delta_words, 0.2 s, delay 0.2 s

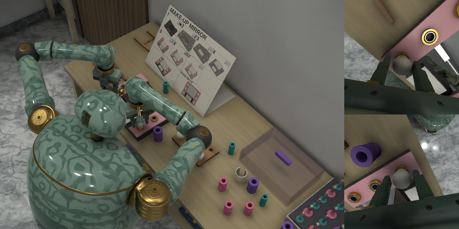R -126 1368 1012, 0 100 0, -94 0 -35, 44. L -262 1369 1185, 0 100 -1, 95 0 -30, 44. Base. Camera 1438, 0 79 61, 100 0 0

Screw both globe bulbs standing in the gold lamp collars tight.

R near 1 tipaway 0 close 13 L right 0 tipaway 0 close 13 B500500500
